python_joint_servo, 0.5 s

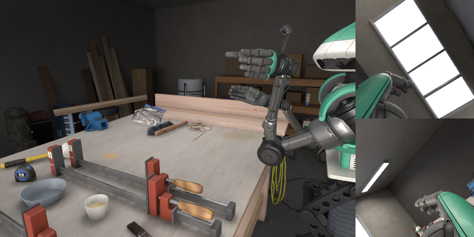R joints 7 3 -26 140 17 -37 68, 412 47 337, 29 96 6, 89 -29 36, 96, tips 15 -12 123, 21 106 124, 4 106 125, -13 107 122, -28 104 102. L joints 51 -13 6 142 106 74 -98, 335 435 505, 81 58 11, 58 -81 0, 96, tips 15 12 123, 21 -106 124, 4 -106 125, -13 -107 122, -28 -104 102. Torso joints 302. Camera 154 1049 510, 49 -83 -27, -86 -50 -2
right.servo_j([0.130, 0.047, -0.451, 2.447, 0.305, -0.649, 1.187])
right.gripper.move(0.096)
right.move_thumb(0.015, -0.012, 0.123)
right.move_index(0.021, 0.106, 0.124)
right.move_middle(0.004, 0.106, 0.125)
right.move_ring(-0.013, 0.107, 0.122)
right.move_little(-0.028, 0.104, 0.102)
left.servo_j([0.886, -0.220, 0.113, 2.486, 1.842, 1.296, -1.716])
left.gripper.move(0.096)
left.move_thumb(0.015, 0.012, 0.123)
left.move_index(0.021, -0.106, 0.124)
left.move_middle(0.004, -0.106, 0.125)
left.move_ring(-0.013, -0.107, 0.122)
left.move_little(-0.028, -0.104, 0.102)
torso.move(0.302)

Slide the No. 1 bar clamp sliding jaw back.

right.servo_j([0.115, 0.022, -0.444, 2.444, 0.324, -0.655, 1.145])
left.servo_j([0.887, -0.240, 0.118, 2.485, 1.835, 1.279, -1.723])
